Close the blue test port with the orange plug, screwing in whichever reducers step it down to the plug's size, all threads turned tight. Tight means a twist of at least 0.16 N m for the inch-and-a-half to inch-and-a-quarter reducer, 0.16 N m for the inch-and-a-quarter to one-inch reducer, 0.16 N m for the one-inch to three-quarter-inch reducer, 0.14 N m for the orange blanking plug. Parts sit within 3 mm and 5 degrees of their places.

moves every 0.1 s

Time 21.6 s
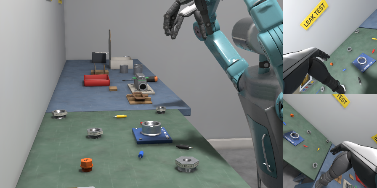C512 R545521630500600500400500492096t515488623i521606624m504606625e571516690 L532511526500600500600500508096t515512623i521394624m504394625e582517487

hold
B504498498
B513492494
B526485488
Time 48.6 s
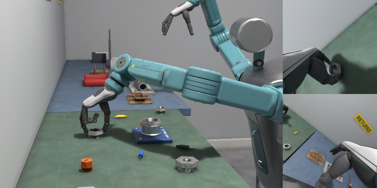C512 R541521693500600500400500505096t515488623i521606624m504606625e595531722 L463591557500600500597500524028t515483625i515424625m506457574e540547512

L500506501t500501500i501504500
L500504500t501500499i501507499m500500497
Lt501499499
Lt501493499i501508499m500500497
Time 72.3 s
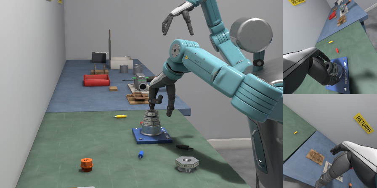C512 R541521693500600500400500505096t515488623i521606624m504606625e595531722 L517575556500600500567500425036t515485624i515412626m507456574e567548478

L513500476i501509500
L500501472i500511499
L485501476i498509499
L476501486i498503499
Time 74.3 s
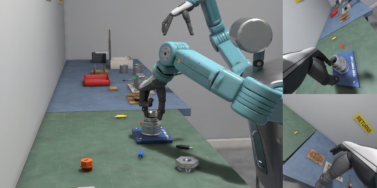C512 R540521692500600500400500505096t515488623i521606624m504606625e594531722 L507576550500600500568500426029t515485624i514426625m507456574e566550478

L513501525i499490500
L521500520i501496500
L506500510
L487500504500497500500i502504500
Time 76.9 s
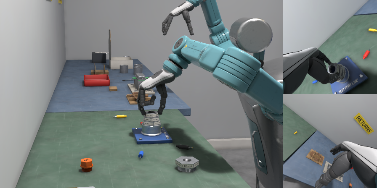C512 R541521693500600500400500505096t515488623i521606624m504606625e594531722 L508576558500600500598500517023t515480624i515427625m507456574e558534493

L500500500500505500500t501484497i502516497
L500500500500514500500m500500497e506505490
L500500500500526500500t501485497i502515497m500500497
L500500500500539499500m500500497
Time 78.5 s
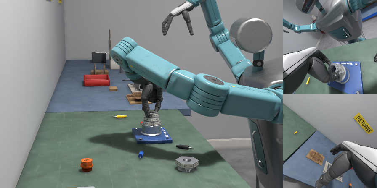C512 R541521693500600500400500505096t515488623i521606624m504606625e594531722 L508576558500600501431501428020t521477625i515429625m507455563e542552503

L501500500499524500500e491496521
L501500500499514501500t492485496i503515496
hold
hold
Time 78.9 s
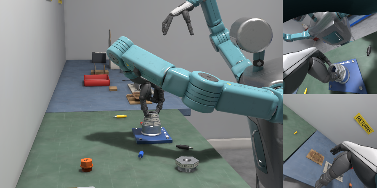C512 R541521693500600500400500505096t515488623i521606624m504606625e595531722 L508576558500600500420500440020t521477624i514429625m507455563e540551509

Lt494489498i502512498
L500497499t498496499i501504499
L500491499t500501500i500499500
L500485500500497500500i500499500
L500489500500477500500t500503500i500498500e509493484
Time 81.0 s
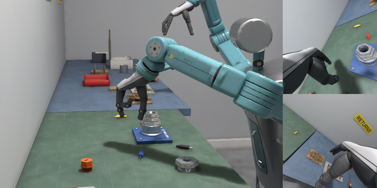C512 R541521693500600500400500505096t515488623i521606624m504606625e594531722 L490573529500600501590500456028t515483624i515423625m506457574e568547478

L472508454499483500500
L472508454499483500500
L472508454499482501500e496499503
L472508454500482501500
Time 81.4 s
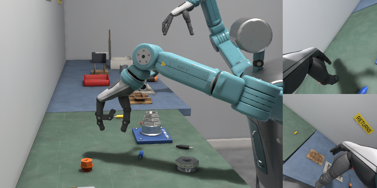C512 R541521693500600500400500505096t515488623i521606624m504606625e595531722 L480576512501600500597499477028t515483624i515423625m506457574e566548479

L472507455500483501500
L474510459499485500500
L478512465499487500500
L485514476499490501500
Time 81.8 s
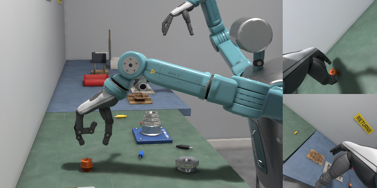C512 R541521693500600500400500505096t515488623i521606624m504606625e595531722 L469580494501600500600499500028t515483624i515423625m506457574e561549482

L491516486499494501500
L496511495
L499504499500499500500
hold
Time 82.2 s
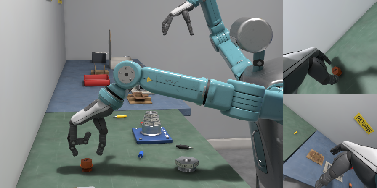C512 R541521693500600500400500505096t515488623i521606624m504606625e595531722 L465585488500600500600500508028t515483624i515423625m506457574e560551483

hold
L499505500t500497500i500502500
L498510499500499500500t500491500i500508500
L498513499t500488500i500511500
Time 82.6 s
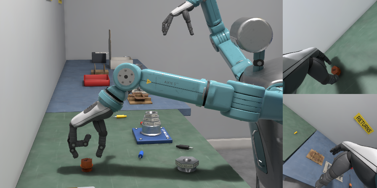C512 R541521693500600500400500505096t515488623i521606624m504606625e595531722 L465587488500600500600500509024t516481624i515426625m506457574e560551482

L499512500t500489500i500511500
L500509500t500498500i500502500
L500506500t500495499i501505499m500500497
hold
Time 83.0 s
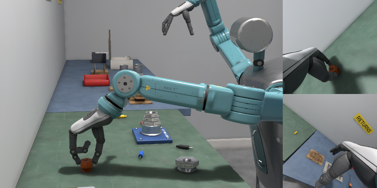C512 R541521693500600500400500505096t515488623i521606624m504606625e595531722 L465591488500600500600500509013t515473624i516433625m506457574e560553482

Lt500494499i500507499m500500497
Lm500500497
Lt500494499m500500497
Lm500500497
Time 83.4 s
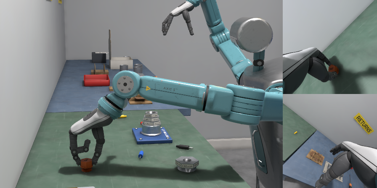C512 R541521693500600500400500505096t515488623i521606624m504606625e595531722 L465591488500600500600500509012t515472624i515434625m506456569e560553482

Lm500500497
L500500500
L500492500500498500500m500500497e502494501
L502483502500496500500e502490502
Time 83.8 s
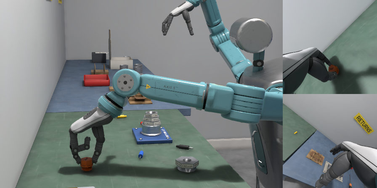C512 R541521693500600500400500505096t515488623i521606624m504606625e594531722 L465589488500600500599500511012t515472624i515434626m506456566e560552482

L509479514500492500500e505487499
L517480528500487500500
L523487538500483500500
L525494543500481500500
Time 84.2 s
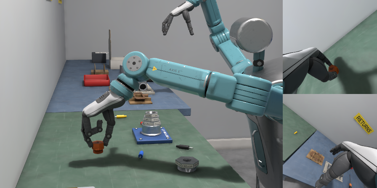C512 R541521693500600500400500505096t515488623i521606624m504606625e595531722 L471582498500600500596500527012t515472624i515434626m506456565e563547481

L527498544500481500500
L527498545500481500500e496484510
L527496546500481499500
L527494546501481499500
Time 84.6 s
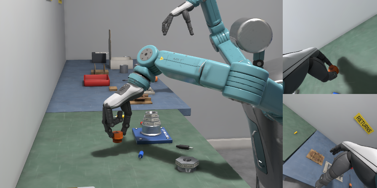C512 R541521693500600500400500505096t515488623i521606624m504606625e594531722 L484581519500600499583501555012t515472624i515434626m506456565e562541485

L526490544501481500500
L526485542501481500500
L525478541500481499500e487475532
L523473539500481499500e489473536
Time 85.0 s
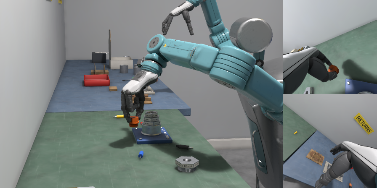C512 R541521693500600500400500505096t515488623i521606624m504606625e595531722 L494575535499600500568501574012t515472624i515434626m506456565e556533496

L523472539500481499500e490475538
L523476539501482499500e494475539
L522484538501483500500e498475539
L520494534500485500500e498482534
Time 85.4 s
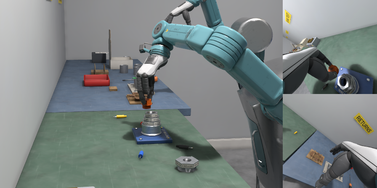C512 R541521693500600500400500505096t515488623i521606624m504606625e594531722 L505565553499600500543500590012t515472624i515434626m506456565e554522512

L514506524500490499500e499489524
L508513513500494499500e501493514
L503510505e501496507
L501504502500499500500
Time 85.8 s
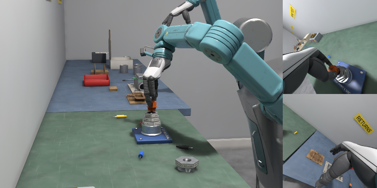C512 R541521693500600500400500505096t515488623i521606624m504606625e594531722 L508568558500600500536500593012t515472624i515434626m506456565e553519519

hold
hold
hold
hold
L500503500t501491497i502509497m500499499
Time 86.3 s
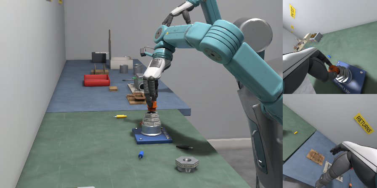C512 R541521693500600500400500505096t515488623i521606624m504606625e595531722 L508568558500600500536500593012t515472624i515434626m506456565e553519519

L500506500t501490497i502510497
L500507499t501489497i502511497m500499498
L500506499
L500504500
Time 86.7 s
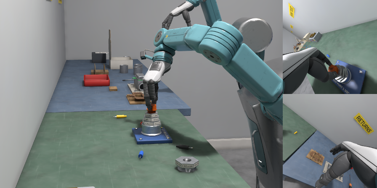C512 R541521693500600500400500505096t515488623i521606624m504606625e595531722 L508571558500600500536500593012t515472624i516434625m506455563e553520519

L500503500500501500500
L500502501500508500500
L500502501501517500500
L500502500501530500500
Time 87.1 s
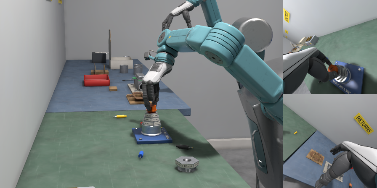C512 R541521693500600500400500505096t515488623i521606624m504606625e595531722 L508572558500600500551500586011t515471624i515434625m506455563e553520516

L501502500500541500500e512506466
L501502500500544500500
L501502501500540500500
L500502501500526500500
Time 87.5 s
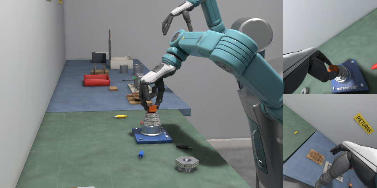C512 R541521693500600500400500505096t515488623i521606624m504606625e595531722 L508572558499600500589501545011t516471624i515434625m506455563e558524502

hold
hold
hold
L499499499t501492498i501509498
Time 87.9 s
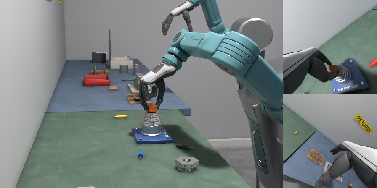C512 R541521693500600500400500505096t515488623i521606624m504606625e595531722 L508572558499600500591501541011t515471624i515434625m506455563e559525500

L497497498t500497500i500503500
L494497498t500501500i500499500
L493498496500500500500i500498500
L494499489t500499499i500496500
